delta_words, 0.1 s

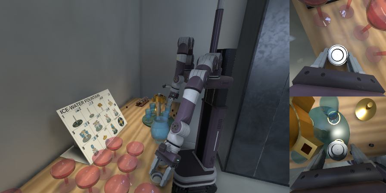R 200 386 991, -26 96 8, 29 0 96, 80. L 61 489 420, -44 83 -35, -62 0 79, 58. Base. Camera 507, 0 30 95, 100 -1 0

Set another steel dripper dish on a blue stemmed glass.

R right 6 up 18 away 1 cw 1 L right 2 up 20 away 2 cw 1 close 10 B500500500
